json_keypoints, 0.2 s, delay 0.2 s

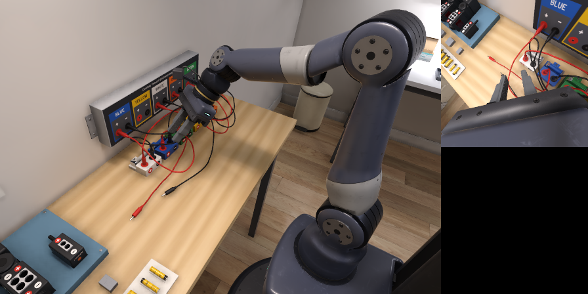R 522 30 156, 36 50 -79, 82 -57 1, 30. Base. Camera 146 486 625, 35 -67 -66, -86 -51 7
{"arm": {"points": [478.8, -30.1, 250.9, 501.4, 44.0, 155.8, 542.6, 15.1, 156.5]}, "base": [0.0, 0.0, 0.000]}

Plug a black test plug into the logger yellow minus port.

{"arm": {"points": [467.3, 22.1, 196.3, 470.5, 100.0, 101.7, 517.7, 82.5, 102.3]}, "base": [0.2, -0.1, 0.000]}
